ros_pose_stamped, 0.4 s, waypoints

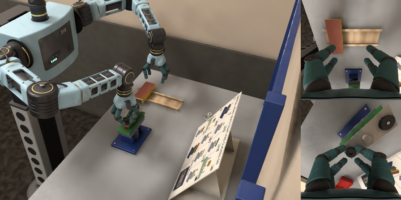R 456 -56 163, 0 0 -100, 67 74 0, 20, tips 19 -19 131, 19 17 131, -19 17 131, -19 -17 131. L 435 288 150, 0 0 -100, 100 -1 0, 70, tips 19 43 131, 19 -43 131, -19 -43 131, -19 43 131. Base. Camera 942 -877 1035, -32 71 -63, 90 43 1
right_pose: {position: {x: 0.4555, y: -0.0555, z: 0.1629}, orientation: {x: -0.358, y: -0.934, z: -0.001, w: 0.000}}
right_gripper: {position: 0.0196}
right_thumb: {thumb_x: 0.0188, thumb_y: -0.0188, thumb_z: 0.1308}
right_index: {index_x: 0.0186, index_y: 0.0171, index_z: 0.1308}
right_middle: {middle_x: -0.0186, middle_y: 0.0168, middle_z: 0.1306}
right_ring: {ring_x: -0.0186, ring_y: -0.0170, ring_z: 0.1309}
left_pose: {position: {x: 0.4346, y: 0.2883, z: 0.1500}, orientation: {x: 0.712, y: 0.702, z: 0.000, w: 0.002}}
left_gripper: {position: 0.0703}
left_thumb: {thumb_x: 0.0186, thumb_y: 0.0434, thumb_z: 0.1306}
left_index: {index_x: 0.0186, index_y: -0.0430, index_z: 0.1311}
left_middle: {middle_x: -0.0186, middle_y: -0.0430, middle_z: 0.1311}
left_ring: {ring_x: -0.0186, ring_y: 0.0429, ring_z: 0.1310}
base: {forward: 0.0000, left: 0.0000, turn_left: 0.000}

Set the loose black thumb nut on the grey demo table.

right_pose: {position: {x: 0.4624, y: -0.0659, z: 0.1620}, orientation: {x: -0.442, y: -0.897, z: 0.000, w: 0.001}}
right_gripper: {position: 0.0310}
right_thumb: {thumb_x: 0.0188, thumb_y: -0.0241, thumb_z: 0.1311}
right_index: {index_x: 0.0186, index_y: 0.0231, index_z: 0.1314}
right_middle: {middle_x: -0.0186, middle_y: 0.0232, middle_z: 0.1311}
right_ring: {ring_x: -0.0186, ring_y: -0.0237, ring_z: 0.1314}
left_pose: {position: {x: 0.4347, y: 0.2880, z: 0.1500}, orientation: {x: 0.712, y: 0.702, z: 0.000, w: 0.002}}
left_gripper: {position: 0.0707}
left_thumb: {thumb_x: 0.0186, thumb_y: 0.0441, thumb_z: 0.1305}
left_index: {index_x: 0.0186, index_y: -0.0437, index_z: 0.1310}
left_middle: {middle_x: -0.0186, middle_y: -0.0437, middle_z: 0.1310}
left_ring: {ring_x: -0.0186, ring_y: 0.0432, ring_z: 0.1310}
base: {forward: 0.0000, left: -0.0001, turn_left: 0.000}
